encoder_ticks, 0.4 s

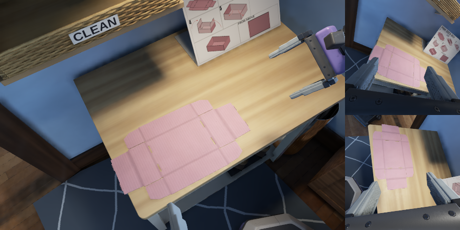R joints 138 97 61 143 67 77 -43, 422 -240 1115, 56 35 -75, 81 -41 41, 94. L joints 138 93 45 138 71 39 28, 481 200 1108, 67 -56 -49, -40 -82 40, 94. Torso joints 774. Base. Camera 401 202 1618, 31 -36 -88, -82 -58 -5
3615,3155,2737,3678,2815,2929,1564,94,3618,3108,2562,3621,2857,2490,2367,94,774,0,0,2048

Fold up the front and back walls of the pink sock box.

3612,3145,2732,3666,2819,2919,1564,94,3616,3090,2558,3609,2862,2478,2376,94,774,10,0,2033
